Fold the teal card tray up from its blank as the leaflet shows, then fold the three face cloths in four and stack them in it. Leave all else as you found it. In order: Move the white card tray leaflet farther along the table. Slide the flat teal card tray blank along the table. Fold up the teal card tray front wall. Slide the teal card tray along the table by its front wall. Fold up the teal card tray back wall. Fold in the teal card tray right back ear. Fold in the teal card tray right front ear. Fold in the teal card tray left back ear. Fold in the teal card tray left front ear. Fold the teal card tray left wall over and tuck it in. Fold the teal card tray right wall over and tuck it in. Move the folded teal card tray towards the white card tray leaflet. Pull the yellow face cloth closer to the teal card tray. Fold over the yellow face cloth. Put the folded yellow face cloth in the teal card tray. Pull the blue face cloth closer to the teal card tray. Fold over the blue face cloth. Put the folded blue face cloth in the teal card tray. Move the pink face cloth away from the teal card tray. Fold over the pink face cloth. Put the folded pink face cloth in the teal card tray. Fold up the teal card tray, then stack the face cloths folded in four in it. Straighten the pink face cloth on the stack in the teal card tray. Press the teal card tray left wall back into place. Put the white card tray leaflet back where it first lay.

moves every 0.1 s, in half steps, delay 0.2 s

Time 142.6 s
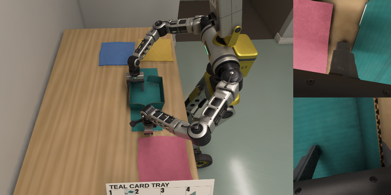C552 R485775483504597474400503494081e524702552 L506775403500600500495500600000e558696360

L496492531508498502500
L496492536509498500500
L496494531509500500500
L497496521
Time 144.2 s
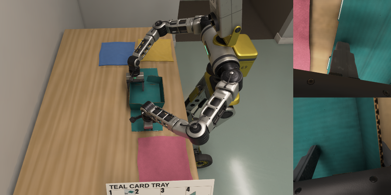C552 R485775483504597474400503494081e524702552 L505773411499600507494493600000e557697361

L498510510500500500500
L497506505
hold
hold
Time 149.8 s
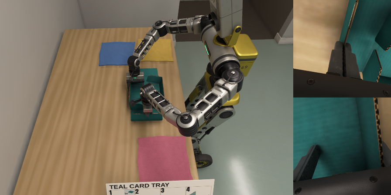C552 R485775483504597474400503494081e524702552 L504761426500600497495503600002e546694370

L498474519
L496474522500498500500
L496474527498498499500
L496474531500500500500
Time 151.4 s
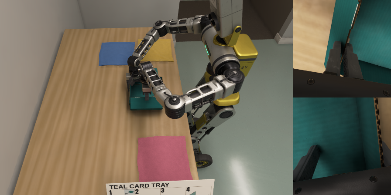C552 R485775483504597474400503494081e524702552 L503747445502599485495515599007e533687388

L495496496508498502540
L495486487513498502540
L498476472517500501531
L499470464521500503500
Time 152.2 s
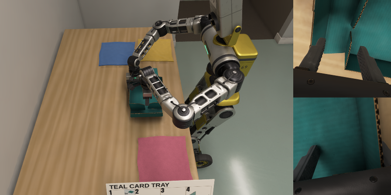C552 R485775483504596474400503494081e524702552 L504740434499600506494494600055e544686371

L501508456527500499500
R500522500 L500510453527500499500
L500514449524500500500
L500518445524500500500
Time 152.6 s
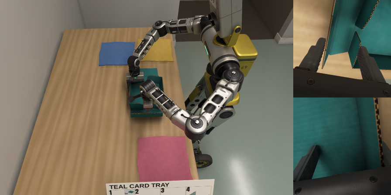C552 R485775483504597474400503494081e524702553 L504742424498597525494475597055e556688360

L500526443524500500500
L500532443522500501500
L501532452518500500500
L499528460515500501500
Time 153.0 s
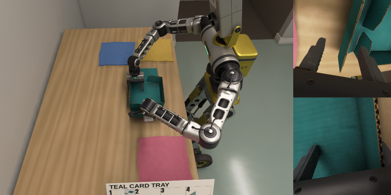C552 R485775483504597474400503494081e524702553 L505747412497591542495458590055e569691353

L498522471511500501500
L499516479506500501500
L498508490
hold
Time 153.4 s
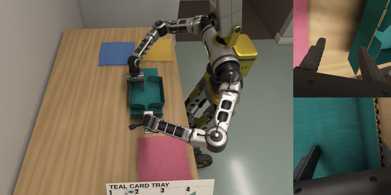C552 R485775483504597474400502494081e524702553 L505752405497586550495450586055e573693351

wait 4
L499502502
hold
hold
hold
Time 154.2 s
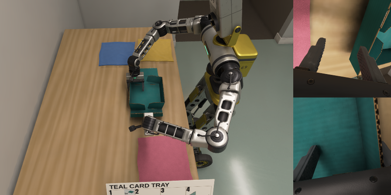C552 R485775483504596474400502494081e524702553 L505752405497586550495450586055e573693351

L497508501
L496516503
L497524505498500499500
L499530506
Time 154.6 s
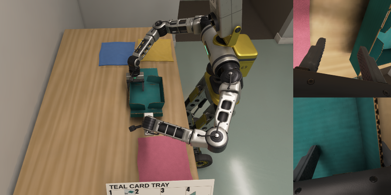C552 R485775483504597474400502494081e524702553 L505753405497586550495450586055e573693351

L498534510498500499500
L498536513496500498500e488506507
L499536517496500500500e485504508
L496532522496500500500
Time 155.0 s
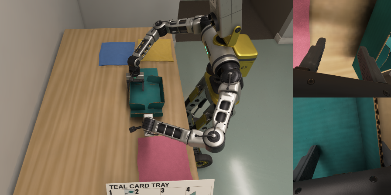C552 R485775483504597474400502494081e524702553 L505760407498587549495451587055e571695353

L496528527496500500500
L497522530496500500500
L497510534496500500500
L496498536
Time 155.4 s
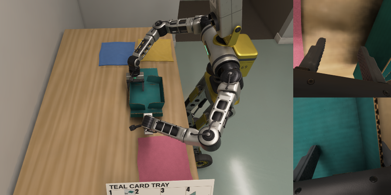C552 R485775483504596474400502494081e524702553 L505766413497589546495454589055e567698355

L497488534503500499500
L498482537507500499500
L498482537509500500500
L496482536511500501500
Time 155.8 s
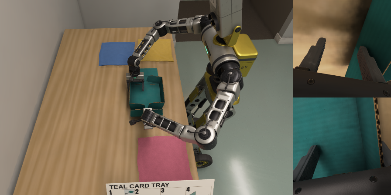C552 R485775483504597474400502494081e524702552 L504764421497588547495453588055e564698357

L496486536513500500500
L496492536513500500500
L496496536513500500500
L496496536513500502500
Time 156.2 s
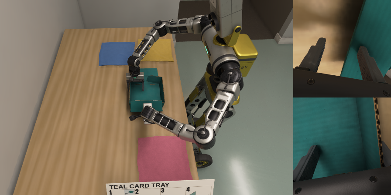C552 R485775483504597474400502494081e524702552 L504760428497584555495445583055e563699358

L497498534513500502500
L496500536513500500500
L496502536513500500500
L496502536509500500500
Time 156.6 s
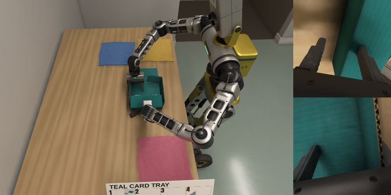C552 R485775483504597474400502494081e524702552 L504759436497577563496437577055e562702360

L495502538500500500500e481500513
L495502538494500499500
L496500531494500499500
L497500525494500499500
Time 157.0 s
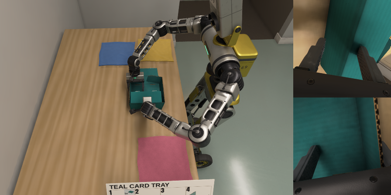C552 R485775483504597474400502494081e524702553 L503759444496576565496435576055e558703362

L497500521
L498502514496500500500
hold
L499502502
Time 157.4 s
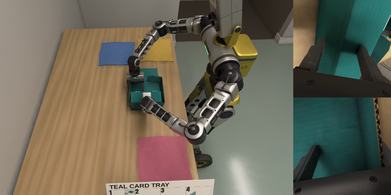C552 R485775483504597474400502494081e524702553 L503759449496578562496438578055e555703365

hold
hold
L497502501498500499491
hold
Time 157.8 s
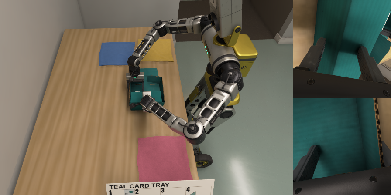C552 R485775483504597474400502494081e524702553 L503758449496579562496438578055e555703365

L497504501496500500500
L498506499494500499500
L497506501492500498500
L497508501492500498500
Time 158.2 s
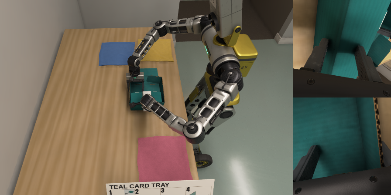C552 R485775483504596474400502494081e524702553 L503759449497580559496440580046e554702366

L497506501492498498500
L498506499491500500500
L497506501491500500500
L497508501492500498500
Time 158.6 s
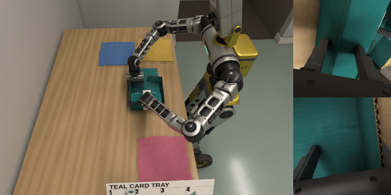C552 R485775483504596474400502494081e524702553 L503759449497584554495445584046e552701367

L497506501492500498500
L498506499491500500500
L497508501491500500500
L497508501492500498500
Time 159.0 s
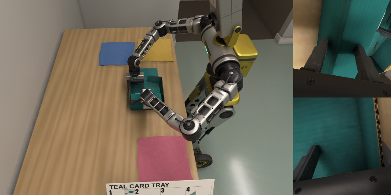C552 R485775483504596474400502494081e524702553 L503760449497587549495451587046e550700368

L497508501492500498500
L497508501491500500500
L497508501491500500500
L497510501492500498500
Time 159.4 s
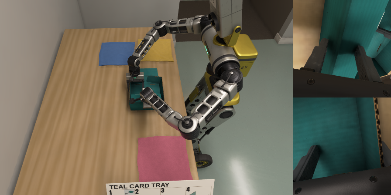C552 R485775483504597474400502494081e524702553 L503760449497589545495455589046e549700369

L499510502492500498500
L500510500492500498500
L500512500490500498500
L499512502489500499500
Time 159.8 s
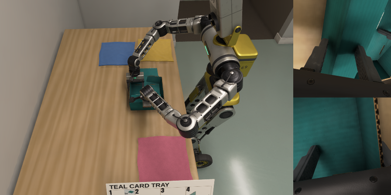C552 R485775483504597474400502494081e524702553 L503760449497592540495460592046e547699371

L499512502489500499500
L500512500490500498500
L500512500490500498500
L500514500492500498500
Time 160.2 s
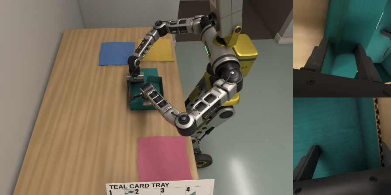C552 R485775483504597474400502494081e524702553 L503761449498594534495466594046e545698373

L500514500492500498500
L500514500490500498500e487490514
L500514500489500499500e486492516
L500514500489500499500
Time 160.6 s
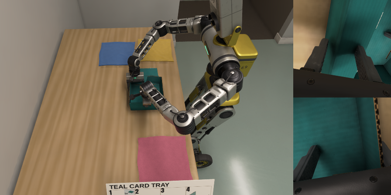C552 R485775483504597474400502494081e524702552 L503761449498596529495471596046e543696375

L500514500490500498500
L500514500490500498500
L500514500490500498500
L501516498490500498500
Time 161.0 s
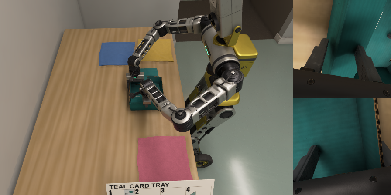C552 R485775483504597474400502494081e524702553 L502761449498597523495477597046e541696377

L499516497490500498500
L499516497488500497500
L499514497487500498500
L499516497489500499500
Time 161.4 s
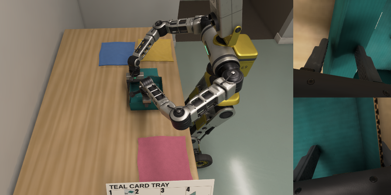C552 R485775483504597474400502494081e524702552 L502762449499599517494483598046e539695379

L501516498492500498500
L501516498492500498500
L501514498492500498500
hold
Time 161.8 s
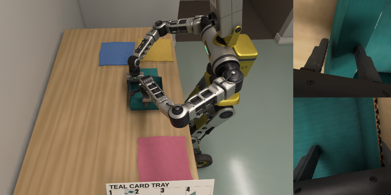C552 R485775483504596474400502494081e524702553 L502762449498599512495488599046e538694381

hold
hold
hold
L501512498
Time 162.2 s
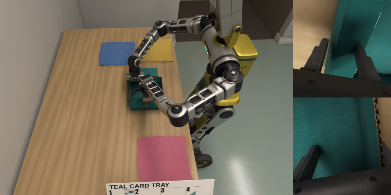C552 R485775483504596474400502494081e524702553 L502763449498599510494490599046e538694382

hold
hold
L501512498496500498488
L499514497495500497500
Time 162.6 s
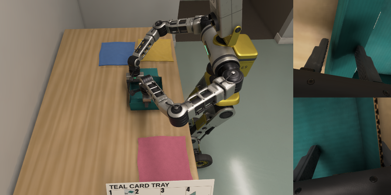C552 R485775483504596474400502494081e524702553 L502763449498599510494490599046e538694382

L500516496495500497500
L501518494495500497500
L501522494492500498500
L501526494492500498497
